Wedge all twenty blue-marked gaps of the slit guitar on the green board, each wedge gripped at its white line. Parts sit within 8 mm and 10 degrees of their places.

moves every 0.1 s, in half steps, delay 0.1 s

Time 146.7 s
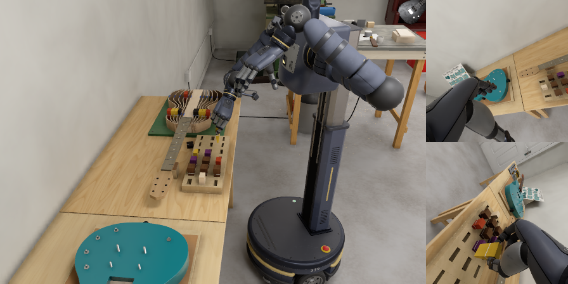C532 R498683575458591504488500401014t515526624i515568625m507543565r490541558l479540553e518665672 L527605496500600500597500522096t515512623i521394624m504394625r487393622l472396602e611600471

R484498610
R484498606
R484500606m500501499r499502499l500501499
R484500606
R484500608500502500500
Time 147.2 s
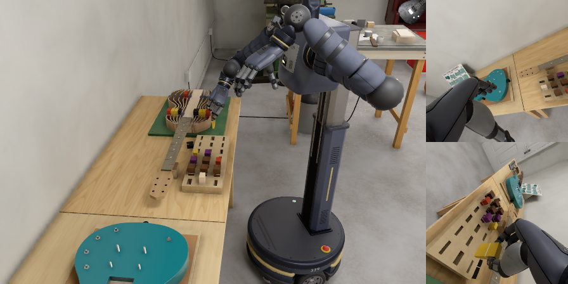C532 R493682606458591504489500401015t515526624i515568625m507545563r490543556l478542551e523657702 L527604496500600500597500522096t515512623i521394624m504394625r487393622l472396602e611600471

R484500608
R484500608
R482498607
R484498606
R484500606
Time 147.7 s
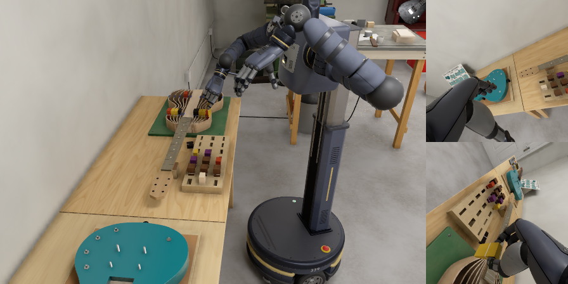C532 R488681635458591504488499401015t515526624i515568625m507545562r490543556l478542551e536636729 L527604496500600500597500522096t515512623i521394624m504394625r487393622l472396602e611600471

R484500608
R482500609
R484500606
R484498606
R484500604
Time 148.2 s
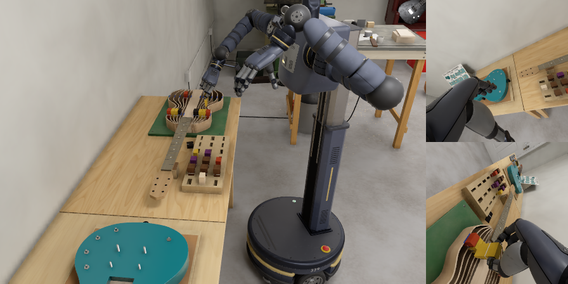C532 R484681664458591505488499401015t515526624i515568625m507545562r490543556l478542551e549607742 L527604496500600500597500522096t515512623i521394624m504394625r487393622l472396602e611600471

R483498601e533450504
R483498601e537476506
R484498604e537488506
R486502606
R486502604
